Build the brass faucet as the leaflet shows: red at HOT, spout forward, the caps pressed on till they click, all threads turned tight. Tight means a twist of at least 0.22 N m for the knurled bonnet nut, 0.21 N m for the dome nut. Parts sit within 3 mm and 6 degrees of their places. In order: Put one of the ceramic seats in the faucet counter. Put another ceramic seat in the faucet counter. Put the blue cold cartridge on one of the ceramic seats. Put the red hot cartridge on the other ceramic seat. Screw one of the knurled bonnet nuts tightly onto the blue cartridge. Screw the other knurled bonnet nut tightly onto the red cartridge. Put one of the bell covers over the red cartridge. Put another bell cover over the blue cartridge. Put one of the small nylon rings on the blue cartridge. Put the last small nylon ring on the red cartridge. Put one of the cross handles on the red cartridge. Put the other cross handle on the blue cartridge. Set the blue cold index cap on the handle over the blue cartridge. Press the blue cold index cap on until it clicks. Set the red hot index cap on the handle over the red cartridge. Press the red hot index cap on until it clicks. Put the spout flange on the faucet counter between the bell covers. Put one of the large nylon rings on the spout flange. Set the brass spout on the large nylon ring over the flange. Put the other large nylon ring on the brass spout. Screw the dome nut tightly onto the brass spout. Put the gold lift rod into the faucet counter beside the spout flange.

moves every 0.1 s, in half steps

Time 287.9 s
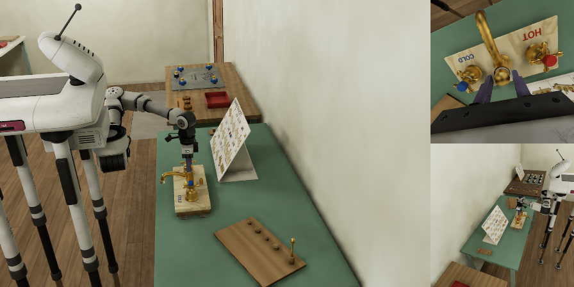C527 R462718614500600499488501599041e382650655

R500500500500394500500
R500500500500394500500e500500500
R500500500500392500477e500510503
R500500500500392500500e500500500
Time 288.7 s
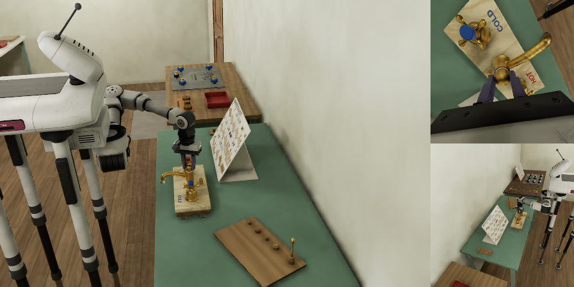C527 R462718614501600499404501528031e382648654

hold
hold
hold
R500500500500544500500e503520505
R500500500500588500500
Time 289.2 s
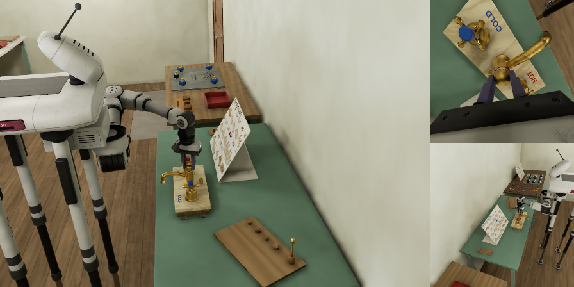C527 R462718614501600499408501539031e382649655

R500500500500606500500
R500502500500606500500
R500502500500606500500
R500502500500606500500
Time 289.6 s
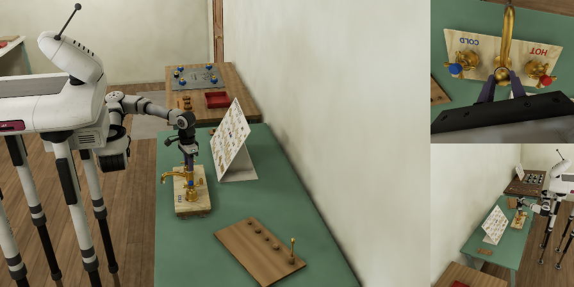C527 R462718614500600499462501593031e382656656

R500502500500606500500
R500502500499606498500e502536506
R500502500499606498500
R500502500499606498500
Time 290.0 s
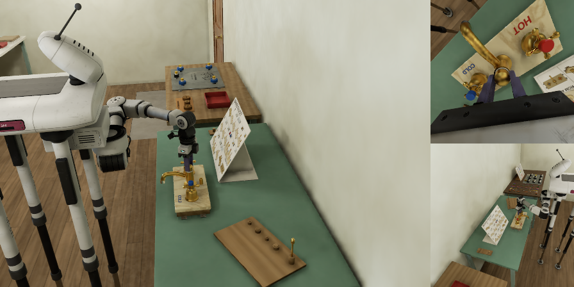C527 R462718614500600499539501592031e383662658

R500502500500606500500
R500502500500606500500
R500502500500606500500
R500502500499608498500
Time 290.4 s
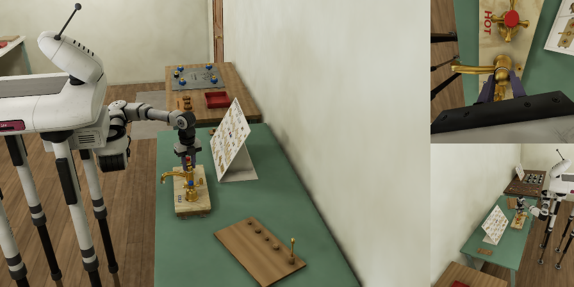C527 R462719614500600499593500538031e384667658

R500502500499608498500e501530502
R500502500500606500500
R500502500500606500500
R500502500500606500500e498498501
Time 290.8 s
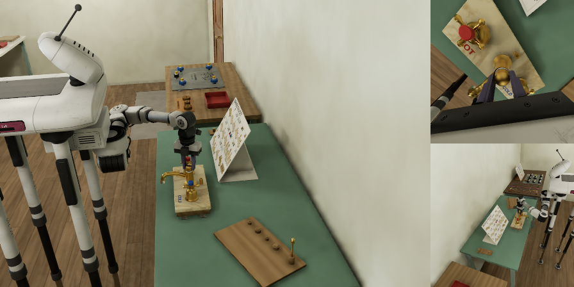C527 R462719614500600499592499461031e384673659

R500502500499606498500e496482498
R500502500499606498500
R500502500499606498500
R500502500499606498500
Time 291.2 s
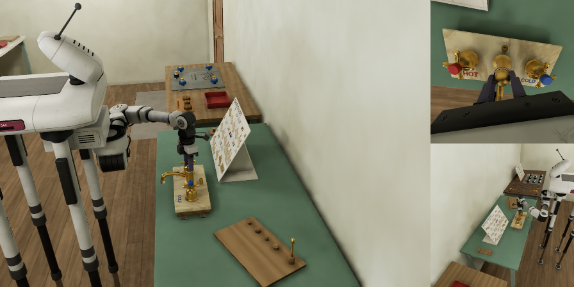C527 R462719614500600499537499407031e384672659

R500502500499606498500
R500502500499600498511
R500502500499566498500
R500502500500522500500
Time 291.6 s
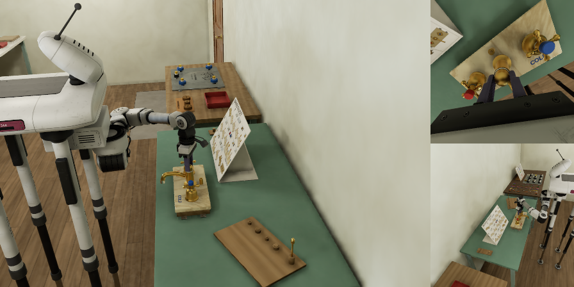C527 R462719614501600499475499403031e385675659

R500502500500464500500
R500500500500418500500
R500498500500398500500
R500498500500394500500
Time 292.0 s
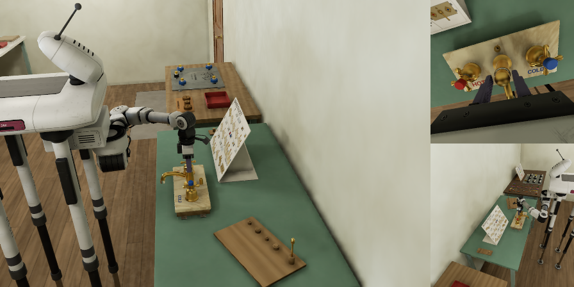C527 R462719614500600499509499400042e384673659

R500500500500394500500
R500500500500394500500
R500500500500392500500
R500500500500392500500
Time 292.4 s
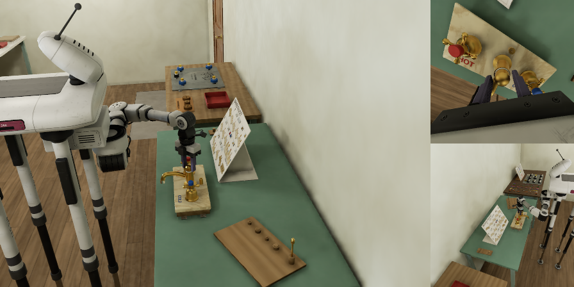C527 R462719614500600499583499444042e384668658

R500500500500394500500
R500500500500394500500
R500500500499394498500
R501500502500394500500
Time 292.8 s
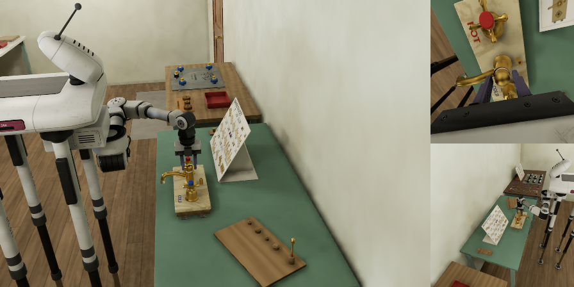C527 R462719614501600499598499519042e383662658

R500500500500394500500
R500500500500394500500
R500500500500392500500
R500498500500392500500
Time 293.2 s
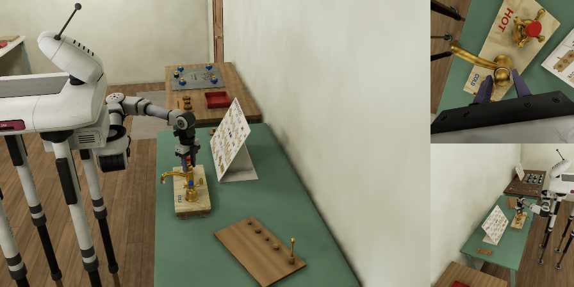C527 R462719614500600499563500577042e382656657

R500500500500394500500
R500500500500394500500e498478494
R500500500500394500500
R502500499500394500500
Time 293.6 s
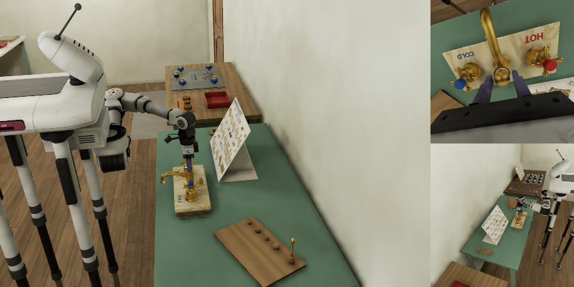C527 R462719614500600499480501598042e382651655

R500500500500394500500
R500500500500394500477e497476492
R500500500500394500500e500494497
R500500500500400500500e499518506
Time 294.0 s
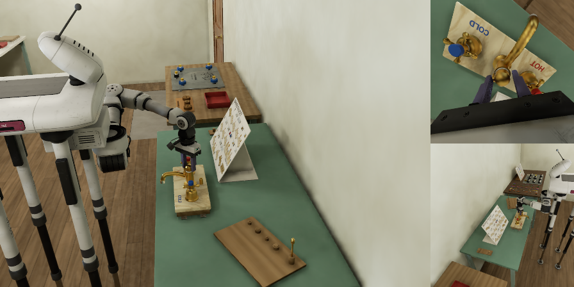C527 R462719614500600499422501563042e382646654

R500500500500436500500
R500500500
hold
R500500500500500500500
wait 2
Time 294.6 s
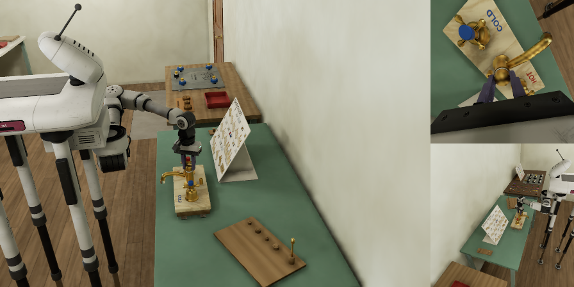C527 R462719614501600499404501529031e382648654

R500500500500544500500
R500500500500588500500
R500500500500604500500e499540513
R500500500500604500500
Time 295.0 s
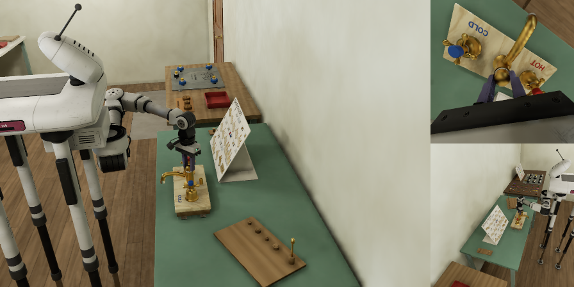C527 R462719614500600499430501572031e382653656

R500500500500606500500
R500500500499606498500
R500500500499606498500
R500500500499606498500
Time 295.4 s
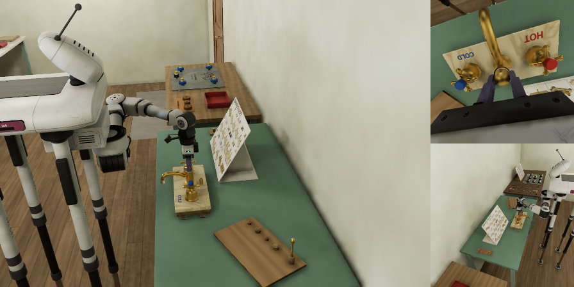C527 R462719614500600499501501600031e382659657

R500500500500606500500
R500500500500606500500
R500500500500606500500
R500500500500606500500
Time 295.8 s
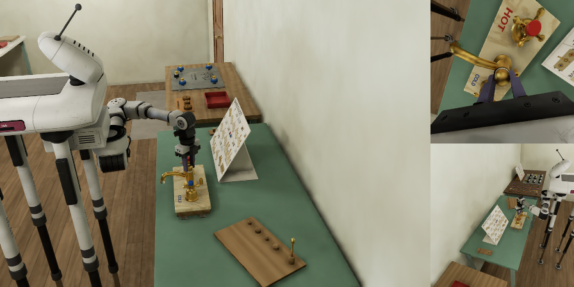C527 R462719614500600499572500570031e383664658

R500500500500606500500
R500500500499606498500e504534502
R501500502499606498500
R501500502500606500500
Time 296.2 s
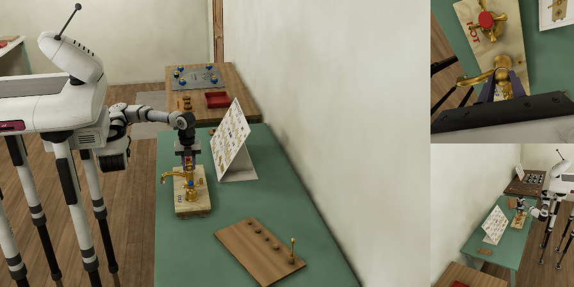C527 R462719614501600499600499499031e384671659

R501500502500606500500
R501500502500606500500
R501500502500606500500e496486501
R501500502500606500500
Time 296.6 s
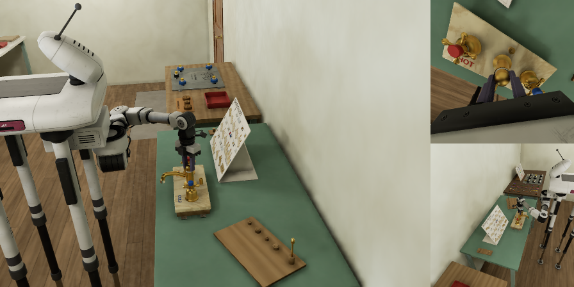C527 R462719614500600499570499428031e384672659

R501500502499606498500
R501500502499606498500
R501500502499606498500
R500500500499600498511
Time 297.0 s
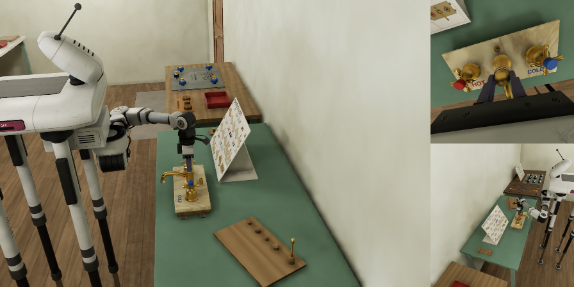C527 R462719614500600499499499400031e385675659

R500500500499566498500
R500500500499522498500
R500500500500464500500
R502500499500418500500
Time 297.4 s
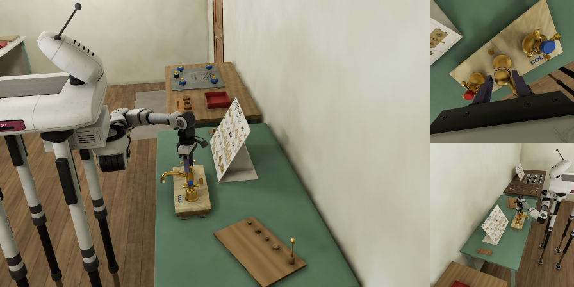C527 R462719614500600499481499402042e385675659

R502500499500396500500
R500500500500394500500
R500500500500394500500
R500500500500394500500
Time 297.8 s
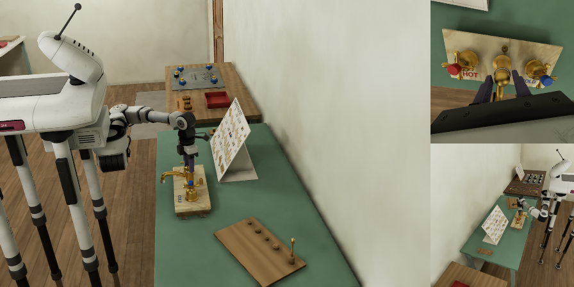C527 R462719614501600499555499416042e384671659

R500500500500392500500
R500500500500392500500
R500500500500394500500
R500500500498394501500
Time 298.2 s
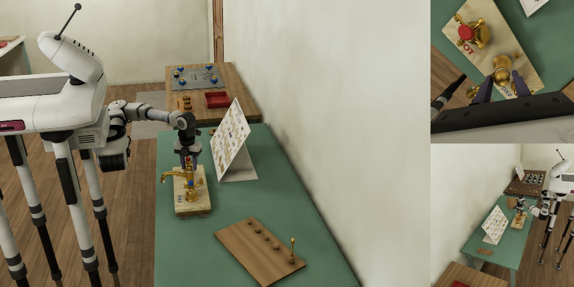C527 R462719614501600499598499481042e383666658

R500498500500394500500
R500500500500394500500
R500500500500394500500
R500500500500392500500
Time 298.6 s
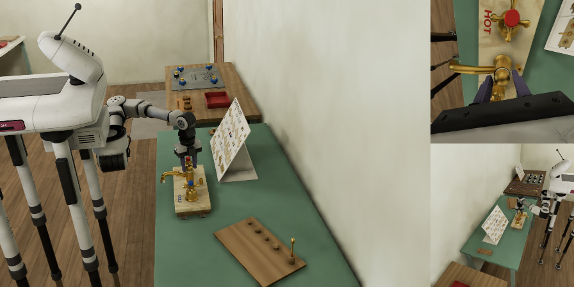C527 R462719614500600499588500547042e383660657

R500498500500392500500
R498500501500394500500
R501500502500394500500
R500500500500394500500
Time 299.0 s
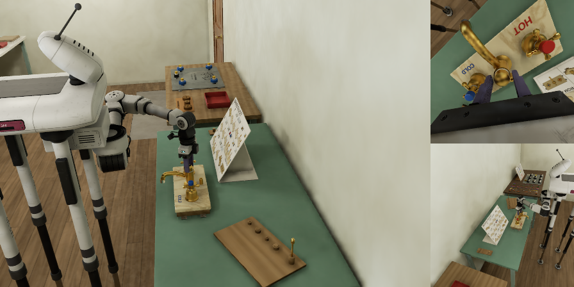C527 R462719614500600499518501598042e382654656

R500500500500394500500
R500500500500394500500
R500500500500394500500
R500500500500394500477e499494498
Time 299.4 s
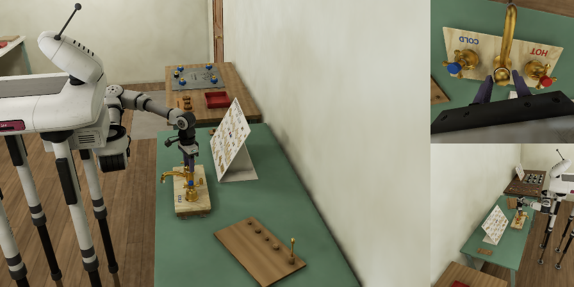C527 R462719614501600499452501588042e382646654

R500500500500394500500e500504500
R500500500500400500500
R500498500500436500500
hold
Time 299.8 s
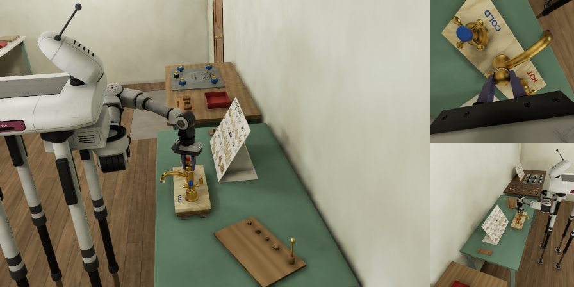C527 R462719614501600499405501530031e382645653

hold
R502498499500500500500
hold
hold
R500498500500542500500
